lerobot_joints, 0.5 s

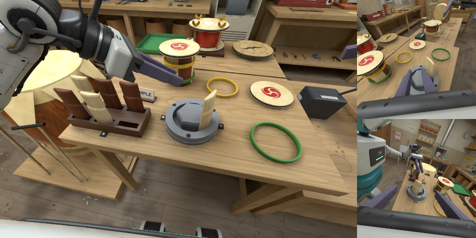R joints 13 79 17 101 -34 86 -64, 381 -291 277, 17 92 -36, 98 -12 16, 128. L joints 66 46 -41 123 -97 72 10, 466 51 201, 41 -69 -60, -86 -51 1, 31. Torso joints 258. Base. Head 6 49. Camera 147 8 403, 65 6 -76, 10 -100 0
{"right_j1.pos": 13.0, "right_j2.pos": 79.0, "right_j3.pos": 17.4, "right_j4.pos": 100.8, "right_j5.pos": -34.1, "right_j6.pos": 86.0, "right_j7.pos": -63.7, "right_grip.pos": 100, "left_j1.pos": 65.9, "left_j2.pos": 46.1, "left_j3.pos": -41.2, "left_j4.pos": 123.4, "left_j5.pos": -97.0, "left_j6.pos": 72.1, "left_j7.pos": 10.3, "left_grip.pos": 24, "t1.pos": 257.8, "forward.pos": 0.0, "left.pos": 0.0, "turn_left.pos": 0.0, "pan.pos": 5.6, "tilt.pos": 49.2}

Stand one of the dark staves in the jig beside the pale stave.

{"right_j1.pos": 13.1, "right_j2.pos": 79.1, "right_j3.pos": 17.2, "right_j4.pos": 100.8, "right_j5.pos": -34.0, "right_j6.pos": 85.9, "right_j7.pos": -63.7, "right_grip.pos": 100, "left_j1.pos": 62.6, "left_j2.pos": 51.3, "left_j3.pos": -32.8, "left_j4.pos": 99.1, "left_j5.pos": -69.6, "left_j6.pos": 86.5, "left_j7.pos": -36.0, "left_grip.pos": 26, "t1.pos": 257.5, "forward.pos": 0.0, "left.pos": 0.1, "turn_left.pos": 0.0, "pan.pos": 5.6, "tilt.pos": 49.2}
